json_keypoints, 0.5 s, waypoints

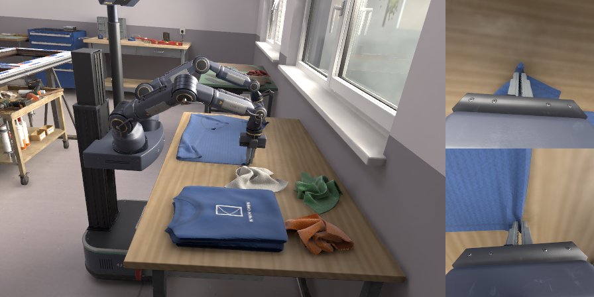R 615 -235 822, -3 0 -100, 100 1 -3, 6. L 732 274 838, 38 0 -92, 1 -100 0, 4. Base. Camera 475 -1457 1421, 1 91 -41, 100 1 7
{"right": {"points": [619.4, -235.0, 942.3, 602.3, -235.0, 822.8, 628.5, -234.8, 821.9]}, "left": {"points": [686.0, 273.9, 948.8, 732.1, 262.0, 838.0, 732.0, 286.1, 838.0]}, "base": [0.0, 0.0, 0.000]}

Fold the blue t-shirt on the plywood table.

{"right": {"points": [597.5, -235.3, 969.5, 589.6, -235.5, 849.0, 615.7, -235.2, 850.2]}, "left": {"points": [655.1, 274.1, 1012.4, 699.9, 263.6, 901.0, 699.8, 285.0, 901.0]}, "base": [-0.4, 0.0, 0.000]}
